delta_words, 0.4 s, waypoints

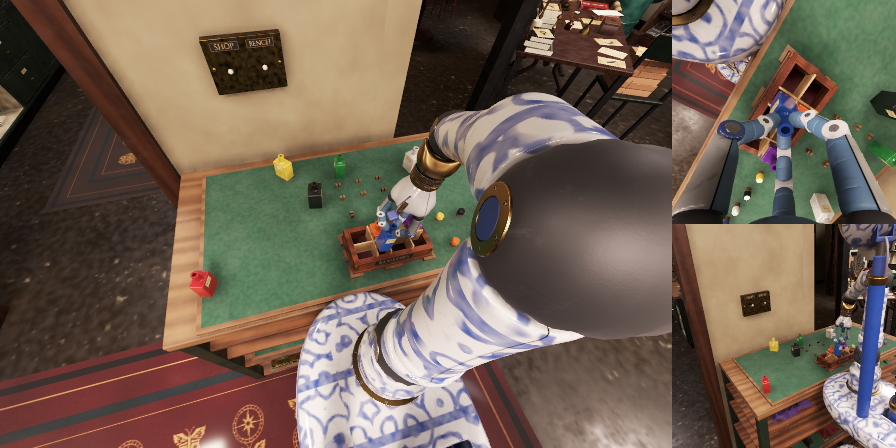R 134 507 345, -21 98 -4, -33 -3 95, 11, tips 0 -13 147, 13 7 147, -11 6 146. Base. Head -15 55. Camera 662, 0 82 57, 100 0 0

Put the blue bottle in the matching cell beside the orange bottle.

R left 1 down 8 away 3 tipright 2 close 11t500512494i484488489m515494492 B500500500
